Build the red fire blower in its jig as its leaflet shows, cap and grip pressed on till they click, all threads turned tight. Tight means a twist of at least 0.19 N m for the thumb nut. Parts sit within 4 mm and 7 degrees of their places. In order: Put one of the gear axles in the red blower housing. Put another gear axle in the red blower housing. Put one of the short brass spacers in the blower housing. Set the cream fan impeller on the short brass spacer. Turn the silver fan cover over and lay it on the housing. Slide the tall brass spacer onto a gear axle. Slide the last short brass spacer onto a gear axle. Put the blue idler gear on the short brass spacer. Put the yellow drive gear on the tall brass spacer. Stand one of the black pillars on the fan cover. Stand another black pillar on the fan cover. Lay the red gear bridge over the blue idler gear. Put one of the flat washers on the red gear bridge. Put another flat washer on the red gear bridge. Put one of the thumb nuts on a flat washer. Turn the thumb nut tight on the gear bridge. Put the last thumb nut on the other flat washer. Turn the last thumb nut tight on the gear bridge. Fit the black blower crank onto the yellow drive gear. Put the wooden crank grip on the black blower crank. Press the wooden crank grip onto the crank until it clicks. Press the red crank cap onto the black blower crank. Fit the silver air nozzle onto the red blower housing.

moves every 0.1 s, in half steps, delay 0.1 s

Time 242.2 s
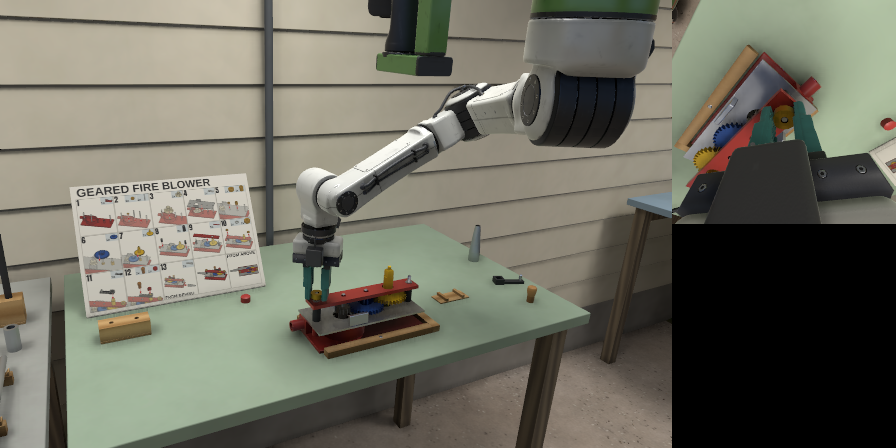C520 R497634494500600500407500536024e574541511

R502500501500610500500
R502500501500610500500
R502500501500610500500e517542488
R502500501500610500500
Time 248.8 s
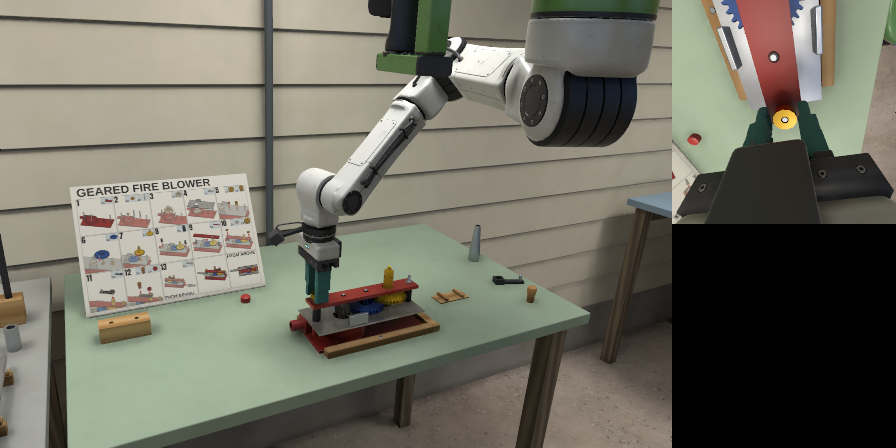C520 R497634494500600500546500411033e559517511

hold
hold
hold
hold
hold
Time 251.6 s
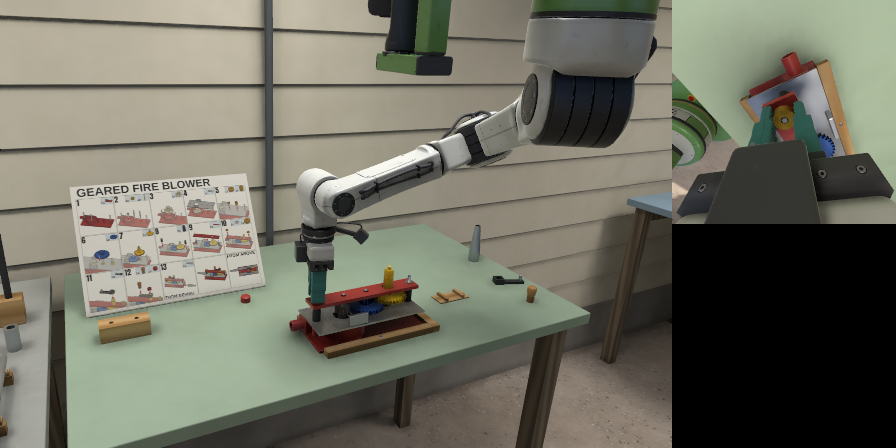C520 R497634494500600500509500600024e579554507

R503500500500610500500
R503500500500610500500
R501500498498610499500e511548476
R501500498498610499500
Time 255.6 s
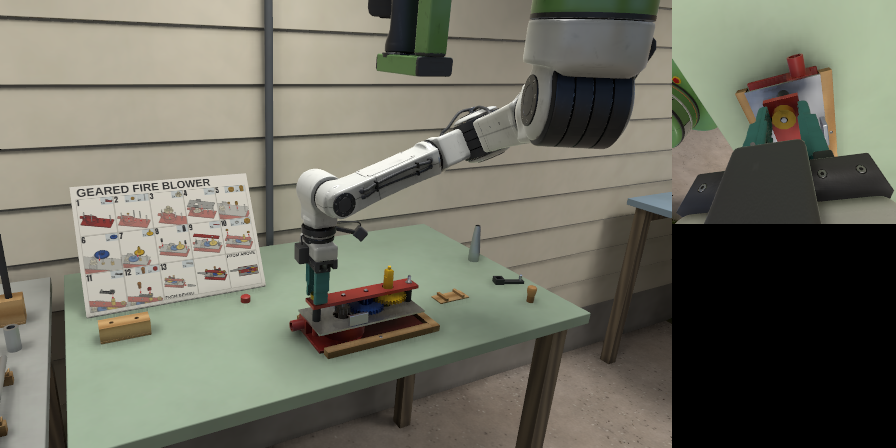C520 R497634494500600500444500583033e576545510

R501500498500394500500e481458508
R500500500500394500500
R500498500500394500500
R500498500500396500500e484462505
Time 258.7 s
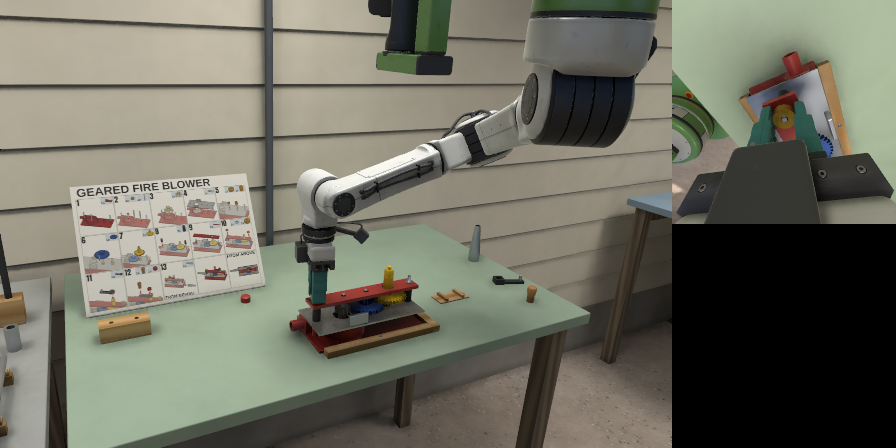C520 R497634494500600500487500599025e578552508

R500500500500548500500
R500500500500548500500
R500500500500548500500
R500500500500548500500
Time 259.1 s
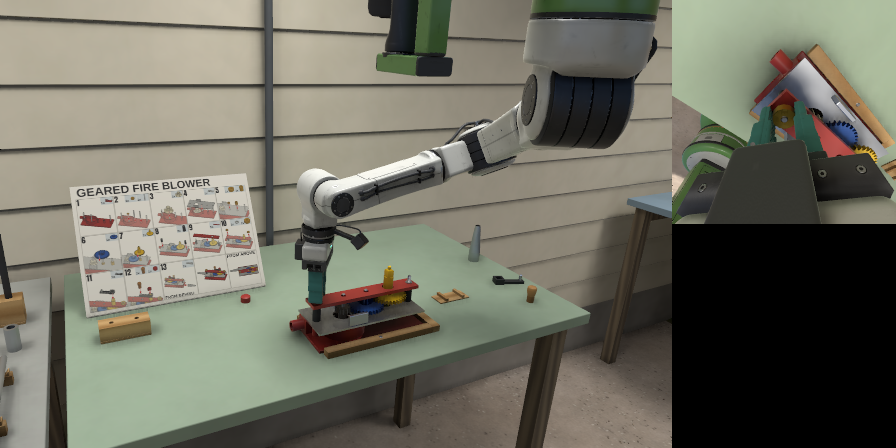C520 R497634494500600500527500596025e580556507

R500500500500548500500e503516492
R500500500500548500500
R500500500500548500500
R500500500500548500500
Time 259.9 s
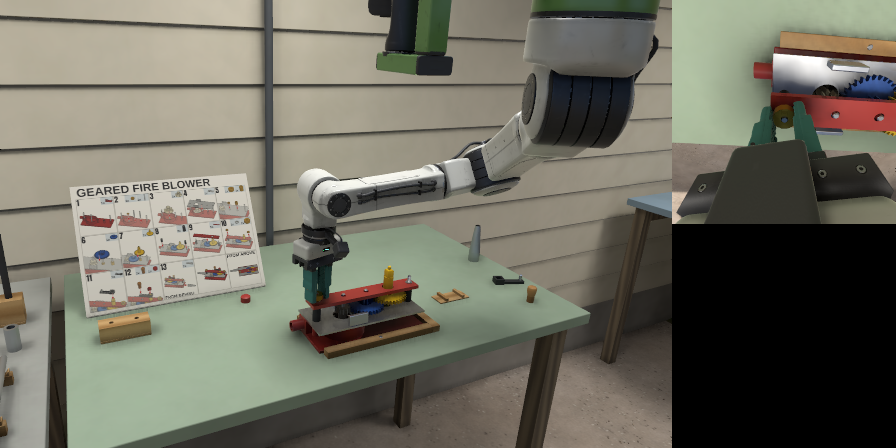C520 R497634494500600500583500556024e582565503

R500500500500548500500
R500500500500538500500
R500500500500526500500
R500500500500494500500
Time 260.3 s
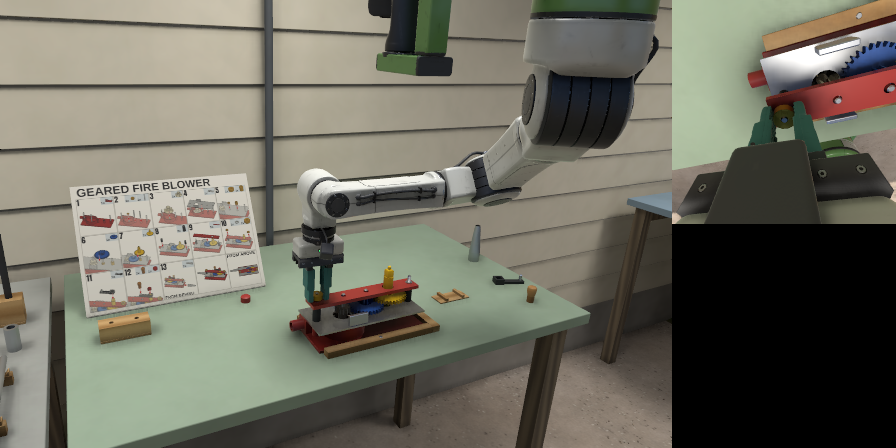C520 R497634494500600500594500533024e582569500

hold
hold
hold
hold
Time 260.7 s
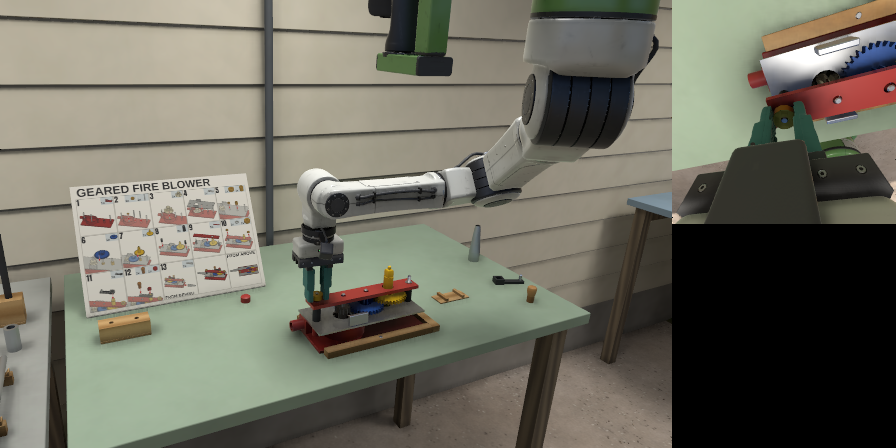C520 R497634494500600500593500538024e582569501

R501500498500498500510
R501500498500498500509
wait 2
R500498500
hold
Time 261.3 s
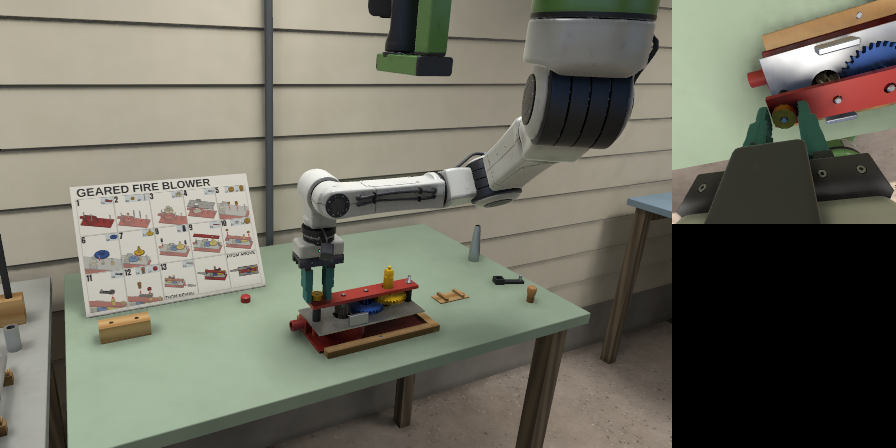C520 R497634494500600500592500539033e582569501

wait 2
R500484500
R502468507500500500511
R513460535
R526462565e528466516
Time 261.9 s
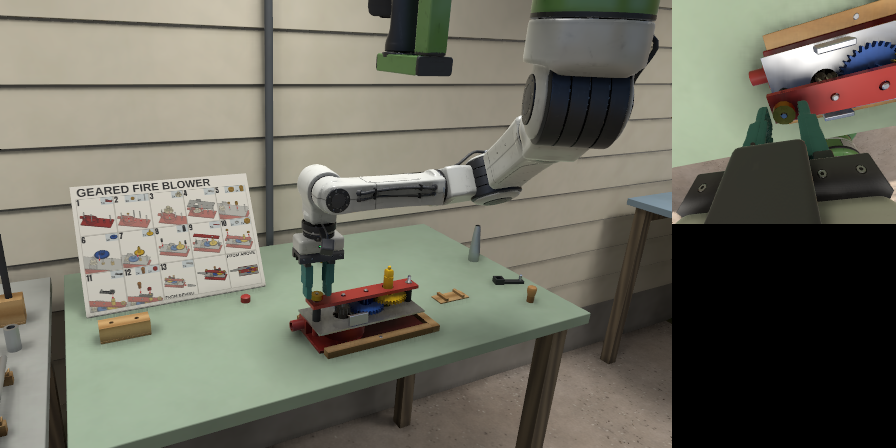C520 R498629497500600500592500539034e583566502

R528474569e529468515
R524486554
R513496530
hold
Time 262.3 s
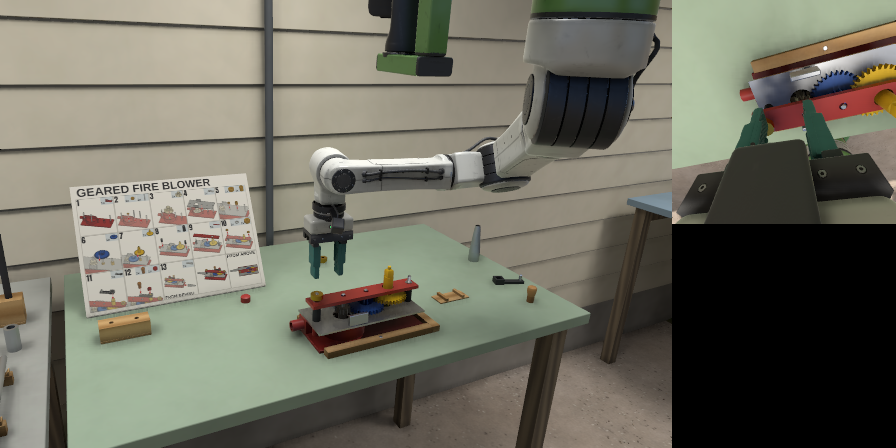C520 R502625508500600500592500539044e588562504

hold
hold
hold
B501500500
B504499500
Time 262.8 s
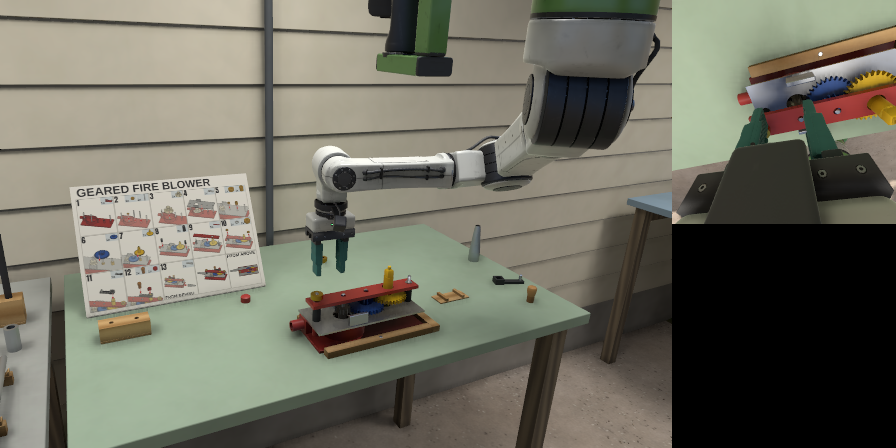C520 R502625508500600500592500539044e588562504

B509498500
B515497500
B519497499
B523496499
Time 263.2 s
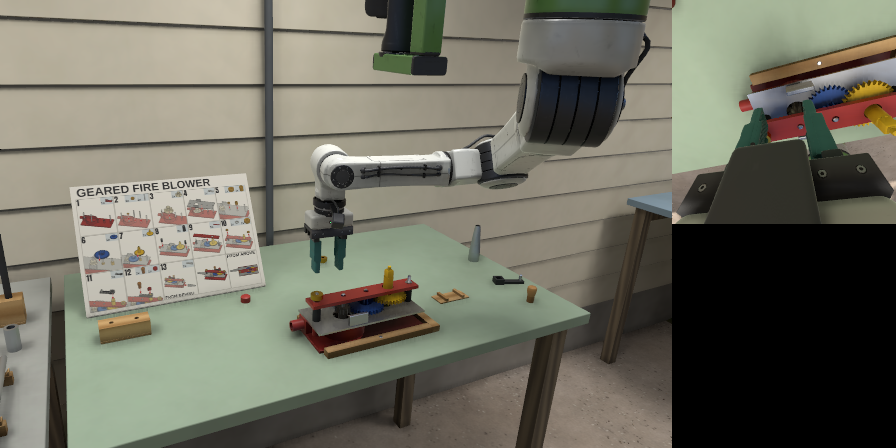C520 R501625514500600500592500539044e587562510

B527495499
B530494500
B533494499
B535493499
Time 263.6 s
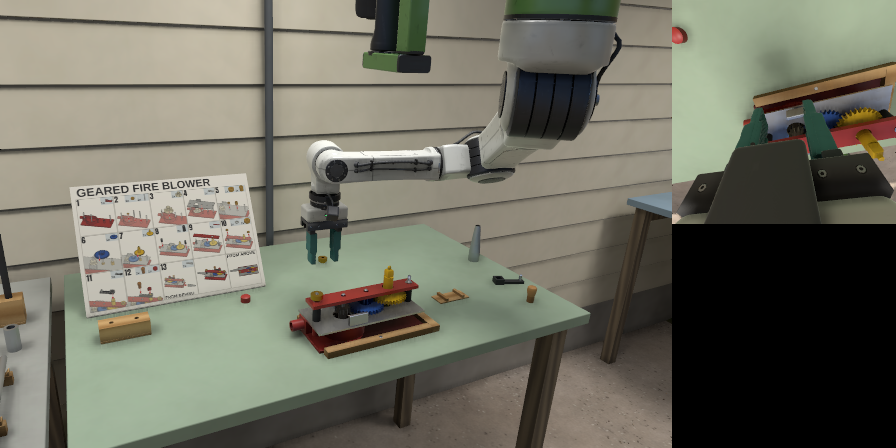C520 R498625527500600500592500538044e584562523

B537493499
B538493499
B538493499
B538493499
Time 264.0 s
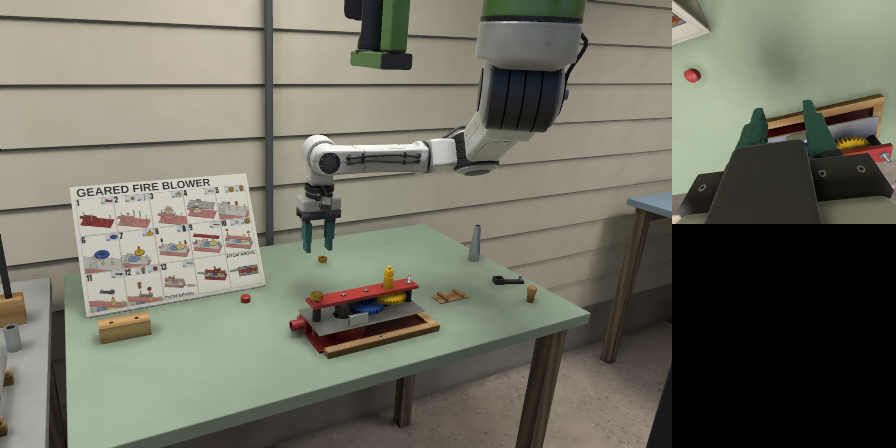C520 R494625544500600500592500538044e580562539

B537493499
B535493499
B532494499
B529494499
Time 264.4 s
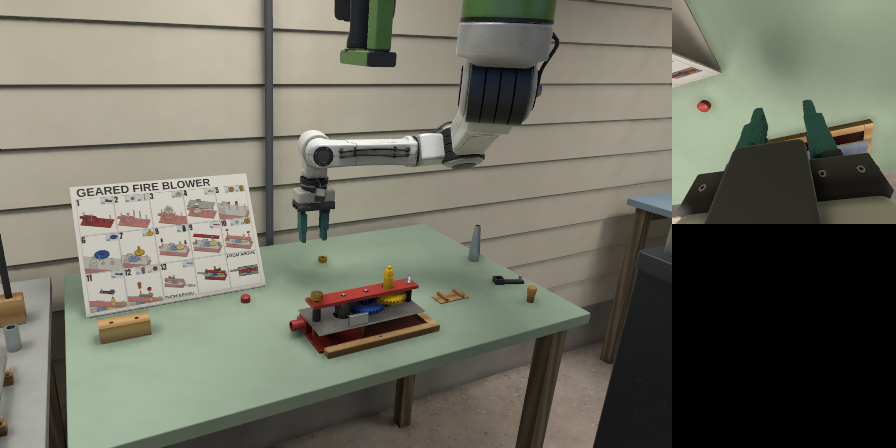C520 R491625559500600500593500538044e577562554

B526495500
B523496500
B518497499
B513497499
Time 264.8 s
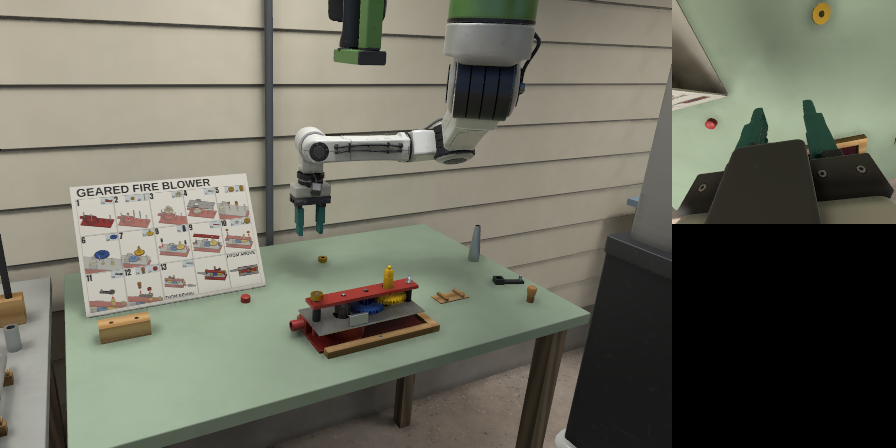C520 R489626569500600500593500538044e574562564

B509498500
hold
hold
hold
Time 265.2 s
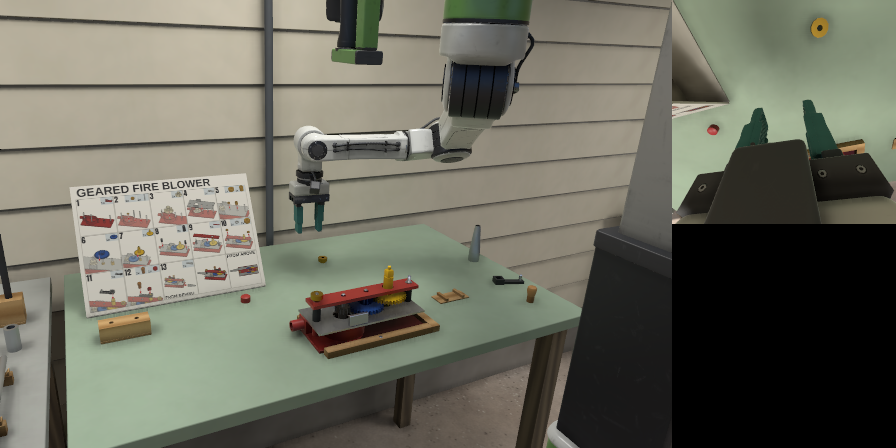C520 R488625572500600500593500538044e574562566

hold
hold
hold
R502506507500492500500
R506512515500484500500
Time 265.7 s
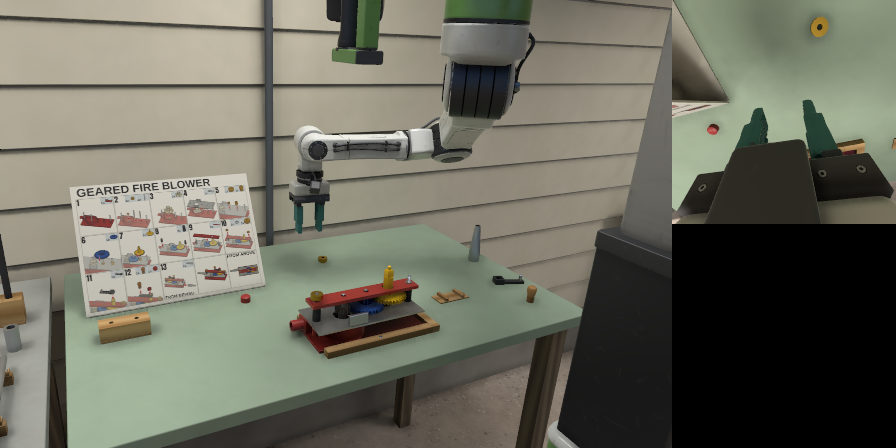C520 R488626572500600500592500538044e574562566

R510518523500474500500
R512522527500468500500
R513526530500464500500
R511526528500464500500
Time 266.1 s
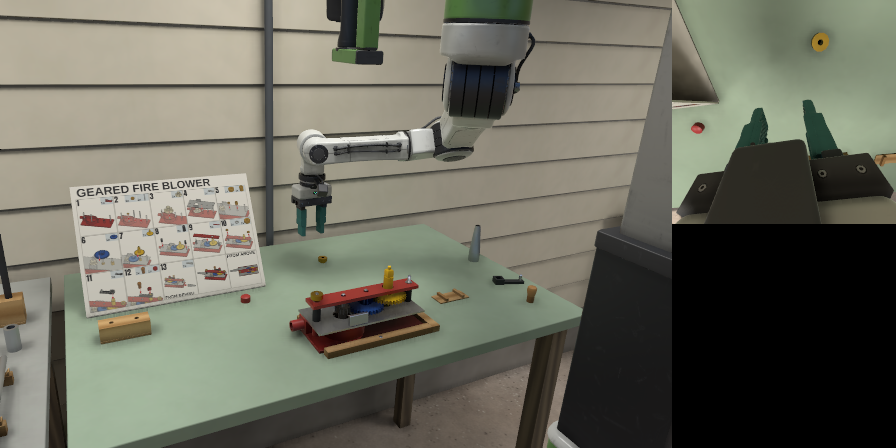C520 R490630577500600500583500556044e575560567

R513526530500464500500e504488505
R513526530502464501500e504488505
R513524530502464501500
R513524530500466500500
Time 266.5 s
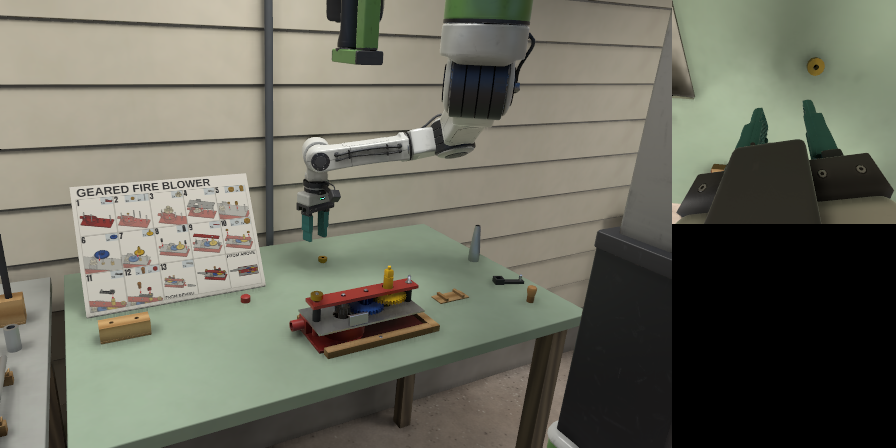C520 R493636583500600500566500576044e576559568

R513524530500466500500
R513526530500464500500
R511526528500464500500
R511526528500464500500
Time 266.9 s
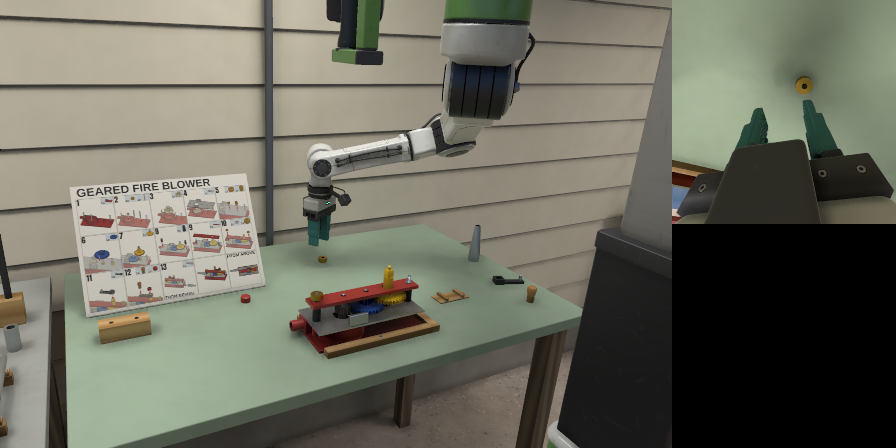C520 R496641589500600500544500590044e575558568

R512528527502464501500e492494504
R512530524502466501500
R508526516500472500500
R504520508500480500500
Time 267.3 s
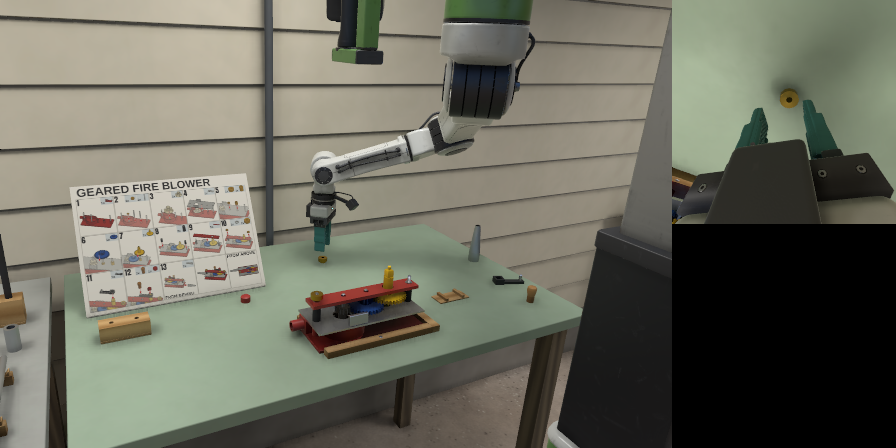C520 R498647595500600500520500598044e573558568

R500510503
hold
R500500500500500500500
hold
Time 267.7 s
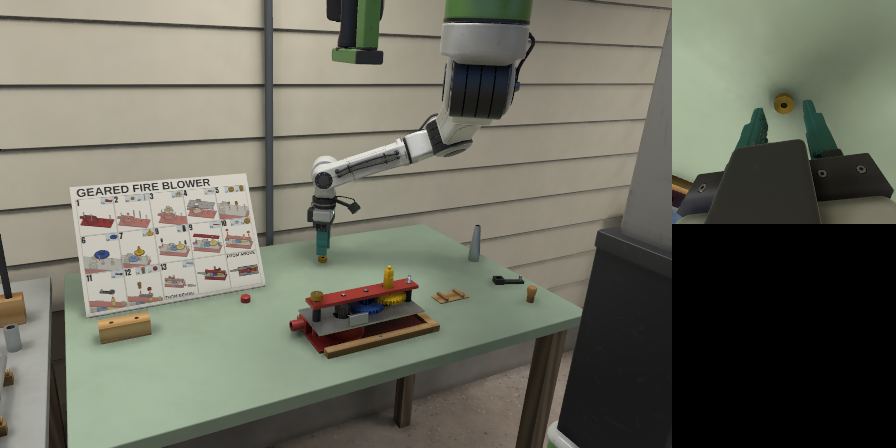C520 R498649595500600500514500599044e573558568

hold
R500504500500490500500
R500510500500480500500
R498514499500476500500
R498514499500476500500
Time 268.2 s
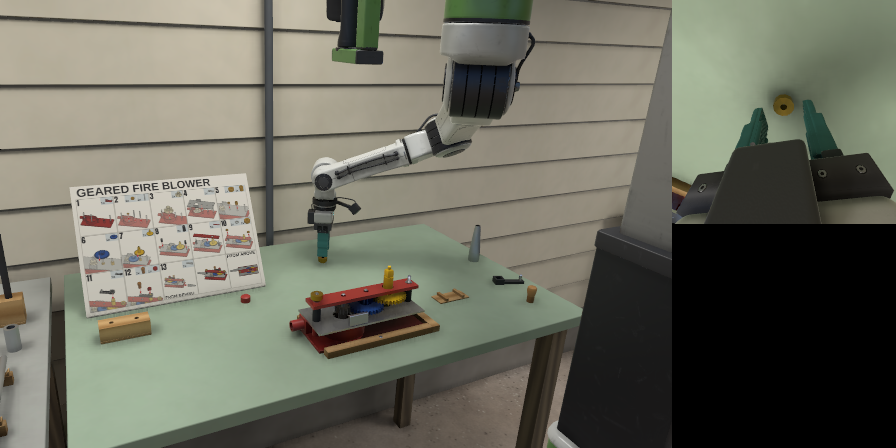C520 R498651595500600500502500600044e572558568

R501514498500476500500
R503514500500478500500
R500514500500486500500
R500514500
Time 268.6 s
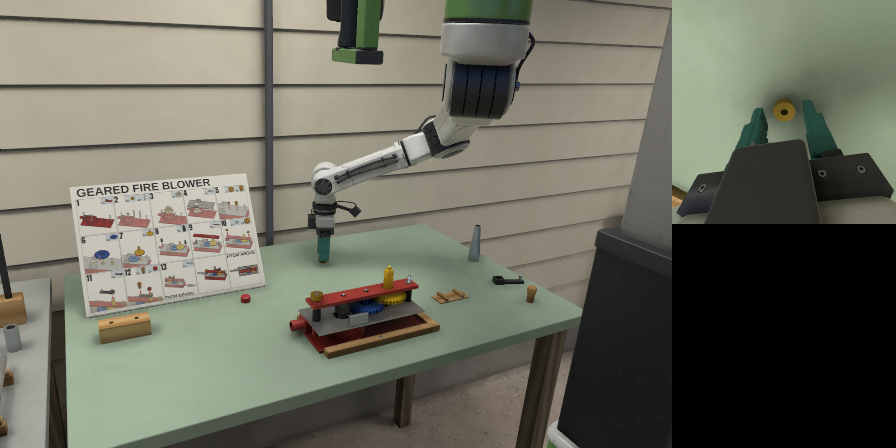C520 R498654595500600500488500599044e571559568

R500514500
R500512500
hold
hold
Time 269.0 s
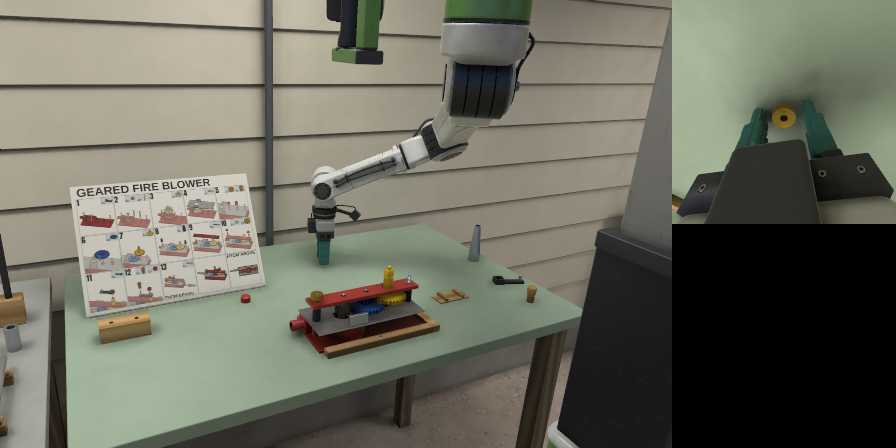C520 R498657595500600500487500599044e570561567

hold
R500500500500500500470
hold
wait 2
R501498498
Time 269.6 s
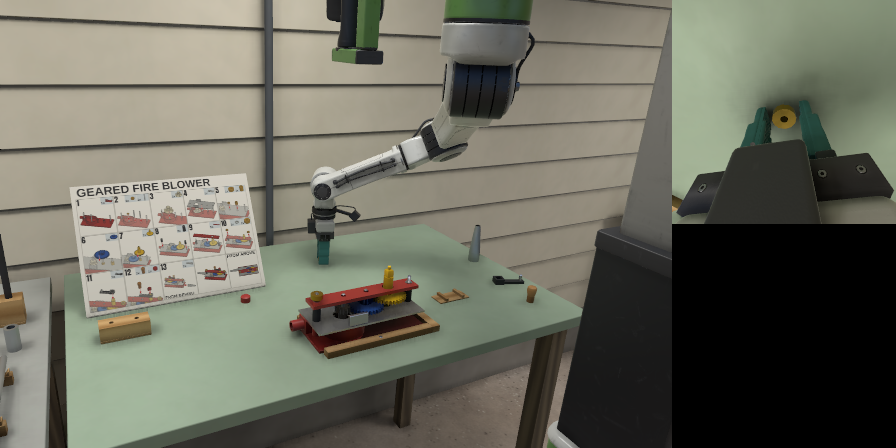C520 R498657595500600500487500599027e570561567

hold
hold
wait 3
R500480500e504484508
R501458496e514472511
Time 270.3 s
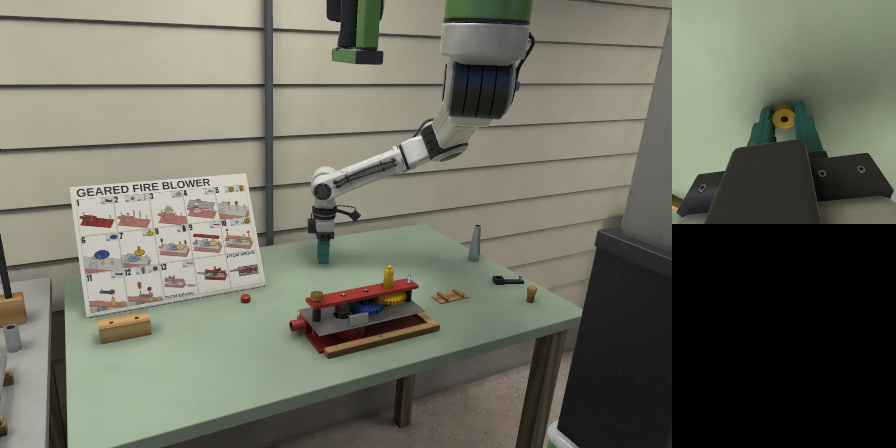C520 R498657595500600500487500599026e570560568

R503430480e528460513
R505410464e538452513
R507398455e540448513
R508400450e537450511
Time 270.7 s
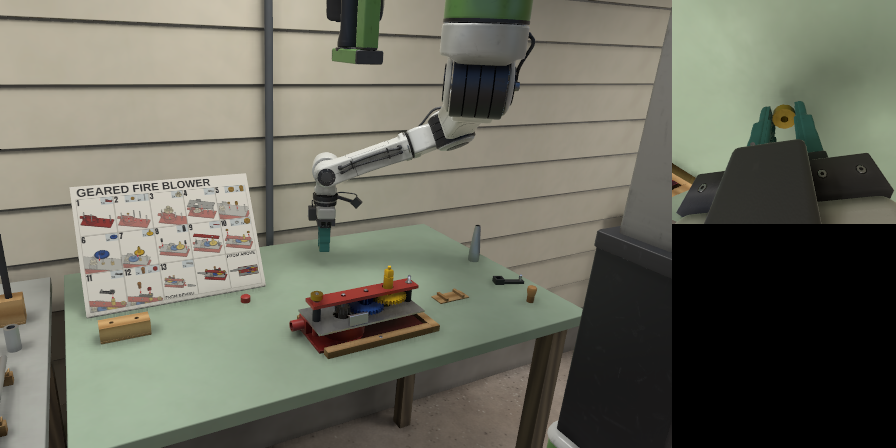C520 R499641590500600500487500599026e578550570

R507418458e527458508
R504442468
R502470484
hold
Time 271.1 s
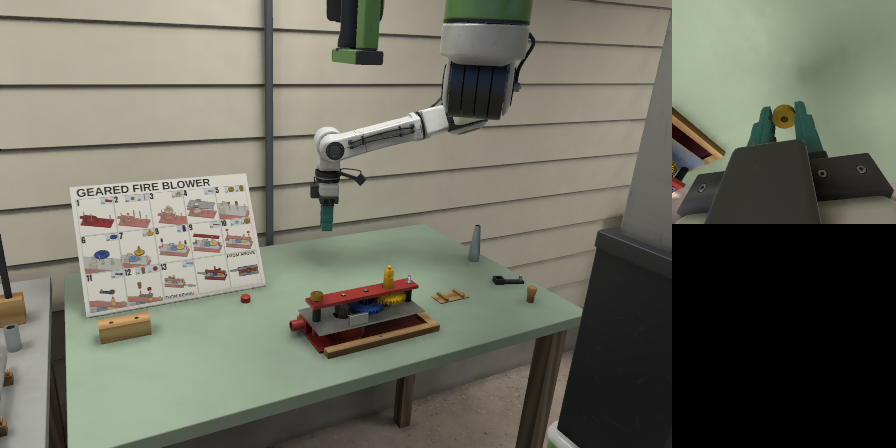C520 R500626582500600500487500599026e582544572

R500498500
hold
hold
B497499500
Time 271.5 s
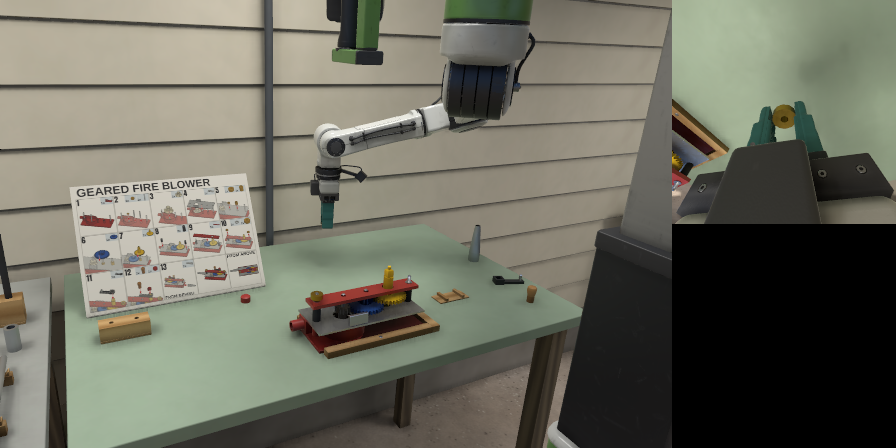C520 R500625582500600500488500599026e582544572

B490495501
B479490502
B468485503
B459482503
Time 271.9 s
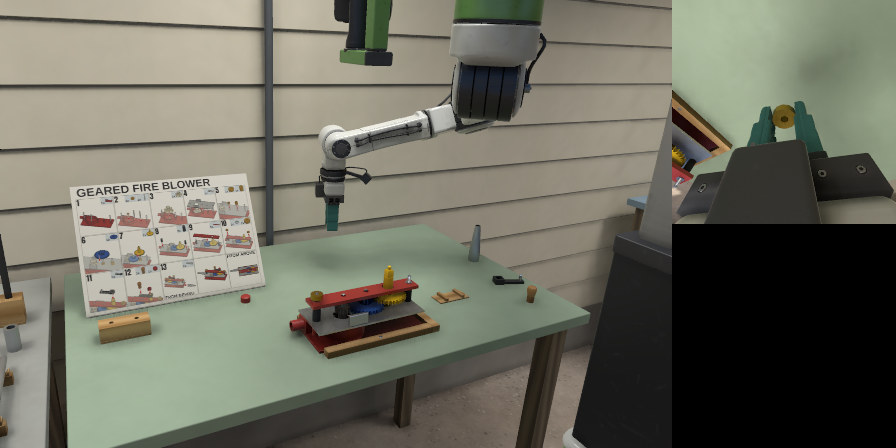C520 R508625574500600500487500599026e588544565

B452479504
B448476505
B447475505
B447476504
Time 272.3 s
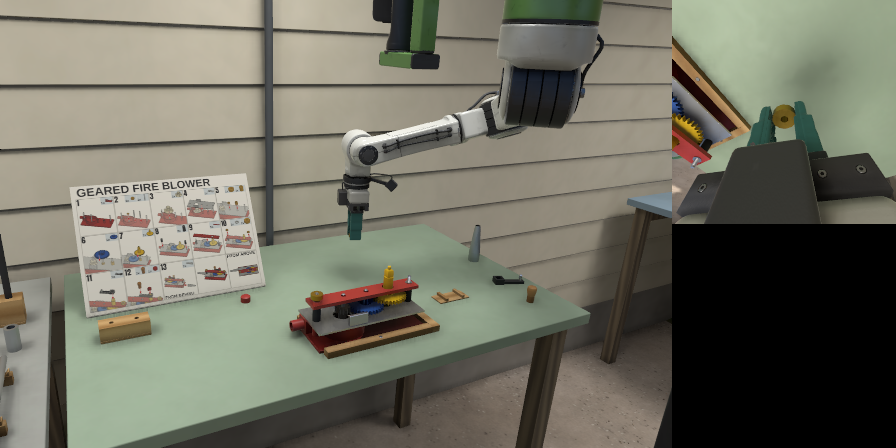C520 R525625557500600500486500599026e605544549

B450478504
B456480504
B464483503
B474488502
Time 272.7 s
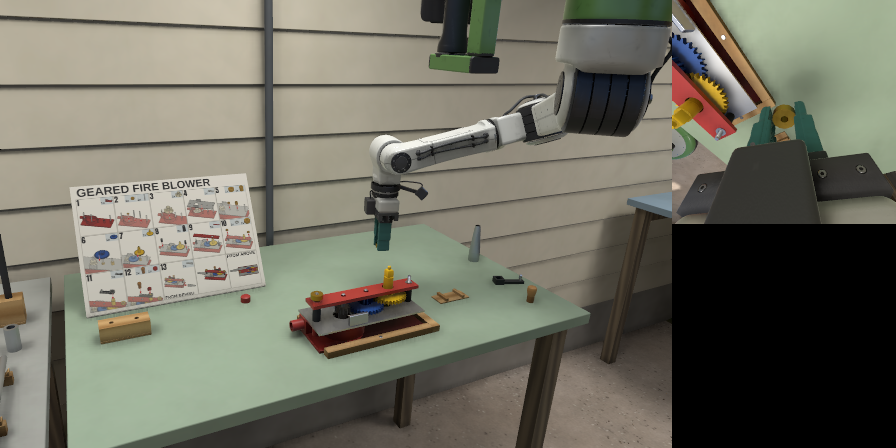C520 R537625544500600500485500599026e619544536

B485493501
hold
hold
hold
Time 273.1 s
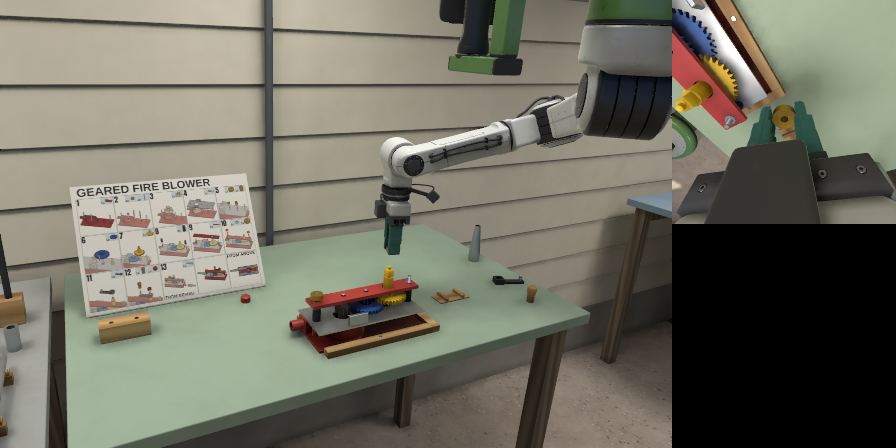C520 R540626541500600500484500599026e622544533

hold
R503496492500492500500
R507494485500482500500
R510492477500470500500
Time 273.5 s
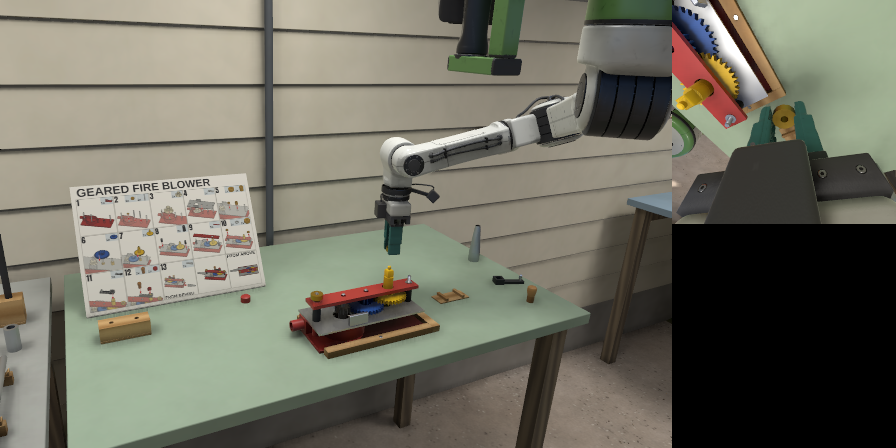C520 R540625540500600500478500598026e623543533

R511490473500464500500
R512490471500462500500
R513490470500460500500
R513490470500460500500
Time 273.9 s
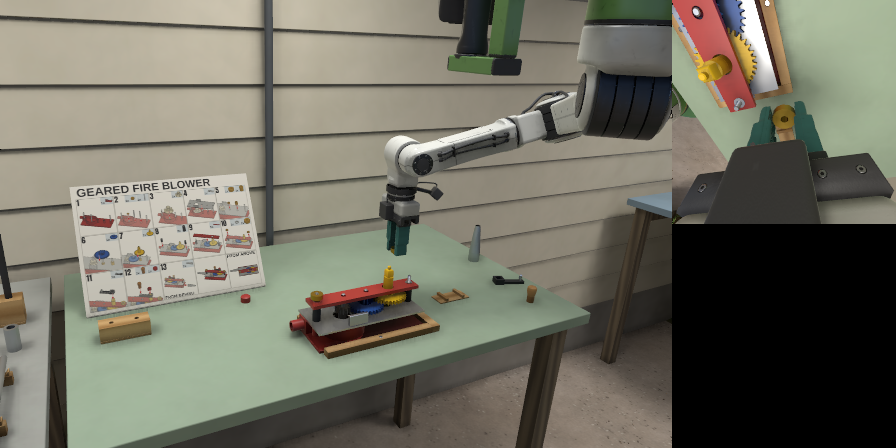C520 R543623534500600500453500588026e626540533

R513488470498462499500e508476503
R513488470498462499500e505474504
R513490470500460500500
R513490470500460500500
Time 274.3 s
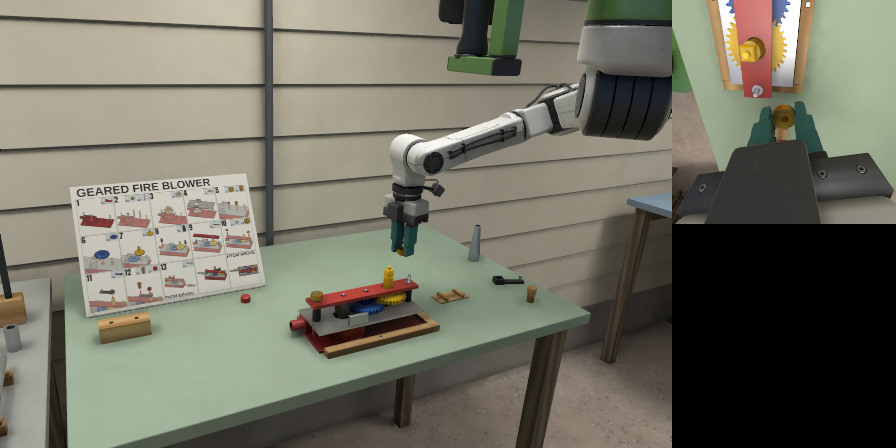C520 R546621528500600500430500571026e627536534

R513490470500462500500
R513494470500462500500
R512500471500462500500
R507506480500468500500
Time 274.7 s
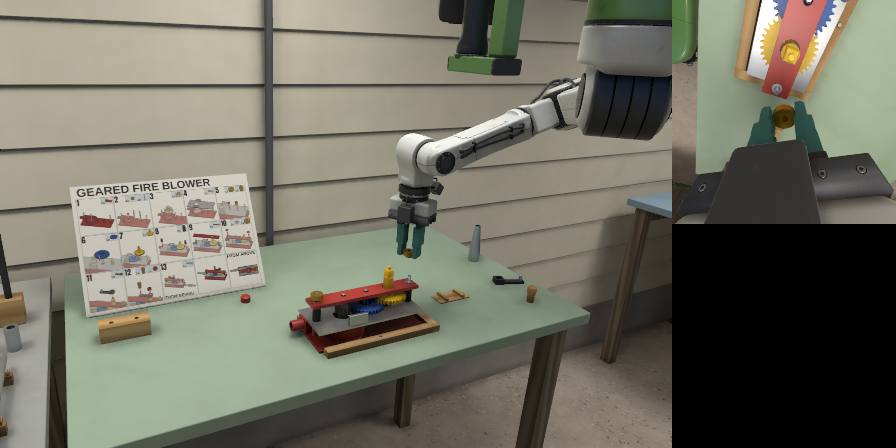C520 R548620522500600500413500549026e629533534

R504510488498478499500
R501508496500488500500
hold
hold
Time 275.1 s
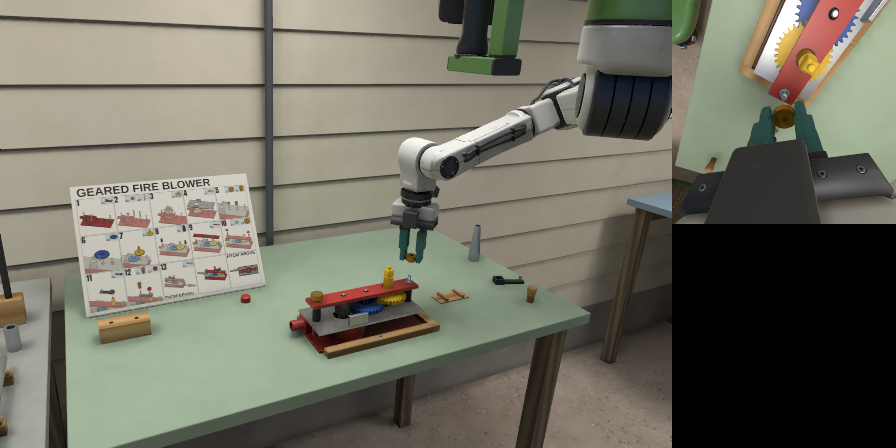C520 R549621520500600500408500539026e628534534

hold
R501516498
R501532498
R500532497
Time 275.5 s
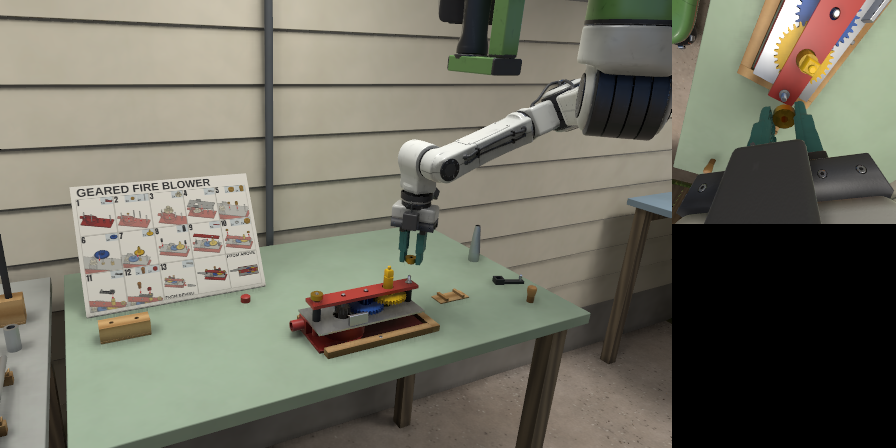C520 R549625520500600500408500539026e628536533

R498522499
R500514500
R502510501
hold
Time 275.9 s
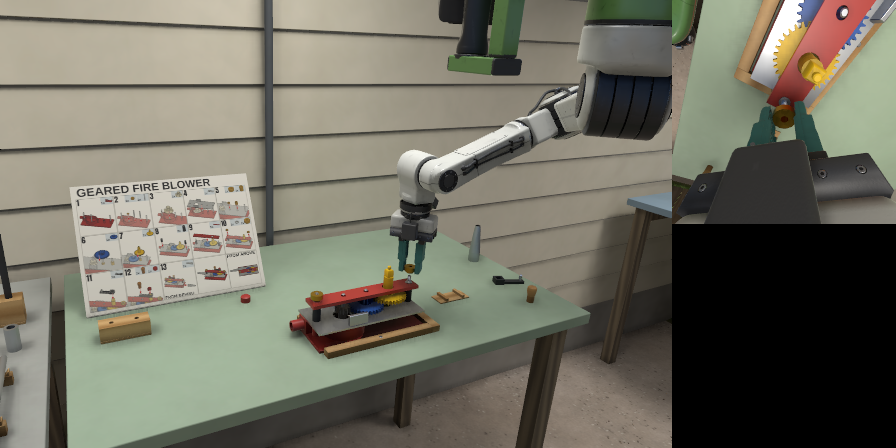C520 R549629520500600500408500539026e628539533

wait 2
R498502499
R498504499
R500506500
R500506500
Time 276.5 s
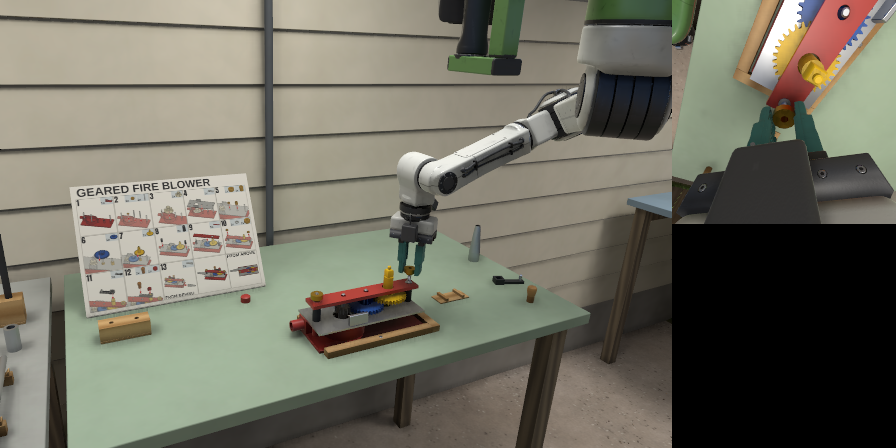C520 R549630520500600500408500539026e627540533

R501508498
R501510498
R500510500
R500508500e496496502
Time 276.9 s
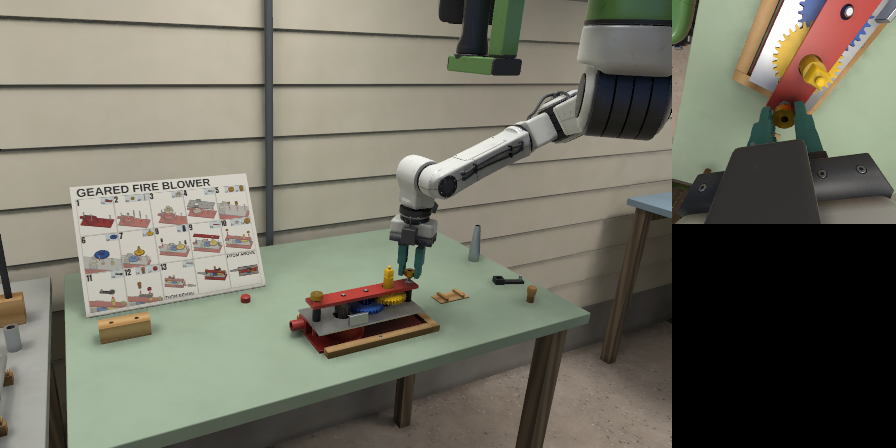C520 R549631520500600500408500539026e627541533

R500506500e499496502
R500504500
R500504500
R500504500
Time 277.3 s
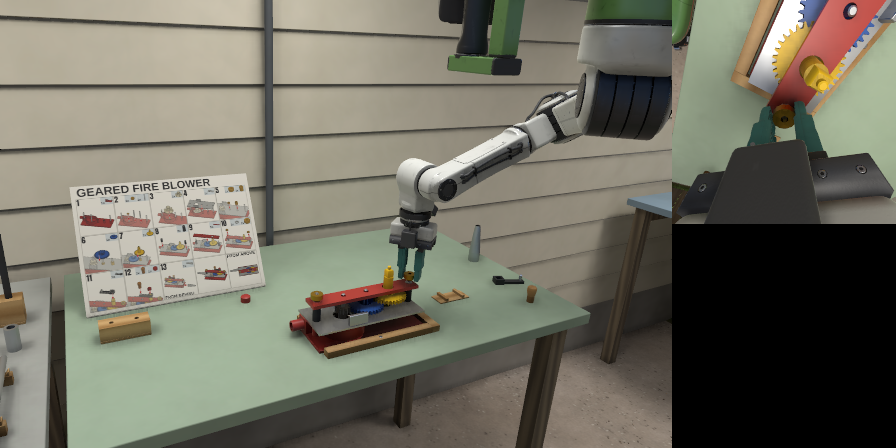C520 R549633520500600500408500539026e627541533

hold
R500498500
hold
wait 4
R500500500500546500500
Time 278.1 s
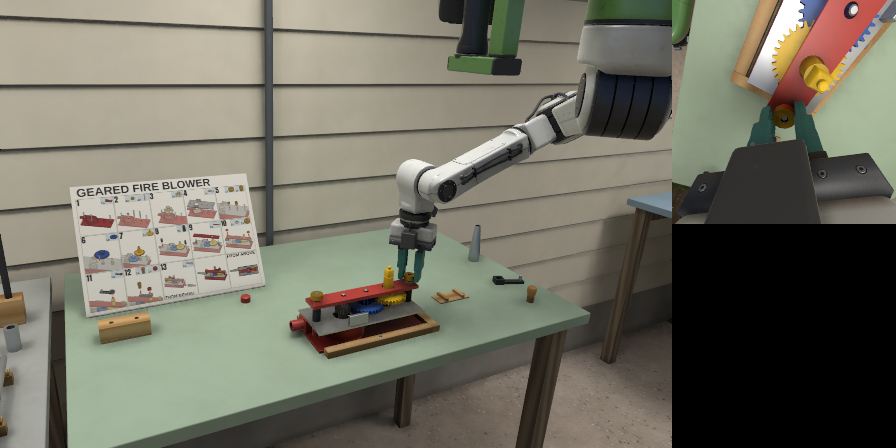C520 R549633520500600500408500539026e627541533

R500500500500592500500
R500500500500612500500
R500500497500612500500e521558476
R498500499500612500500
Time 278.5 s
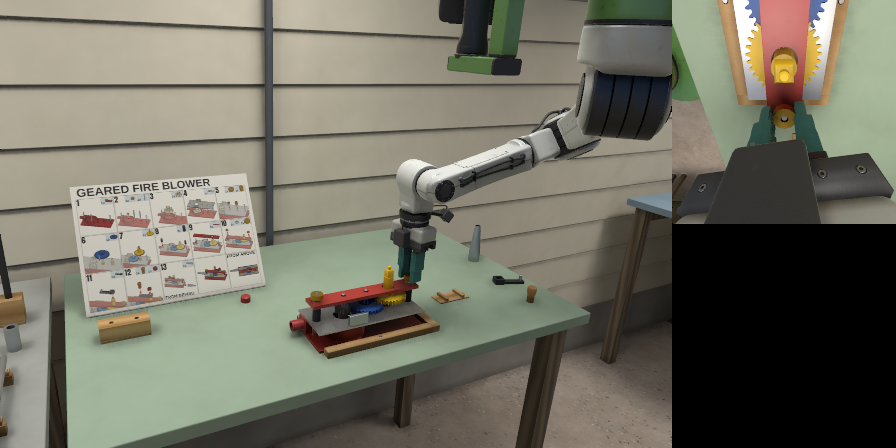C520 R549633520500600500457500590026e631552529

R498500499499612502500e516556472
R498500499499614502500
R498500499500614500500
R498500499500614500500
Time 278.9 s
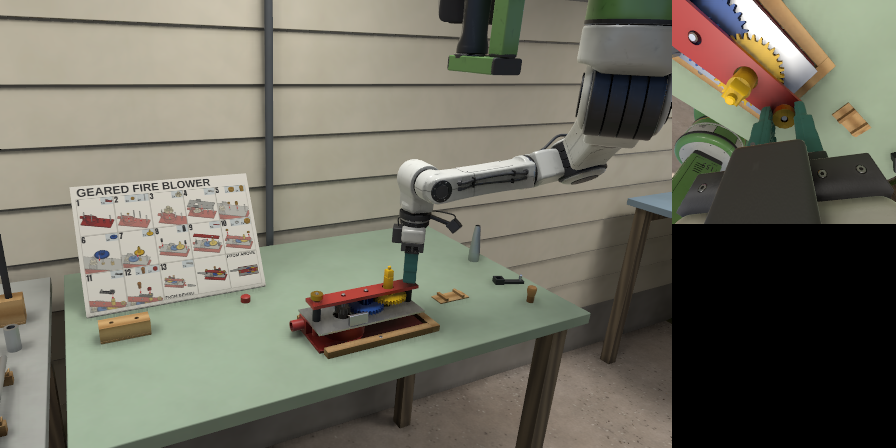C520 R549633520500600500536500593026e634565522

R498500499499612502500e505560461
R498500499500612500500
R498500499500614500500
R498500499499614502500e495564451
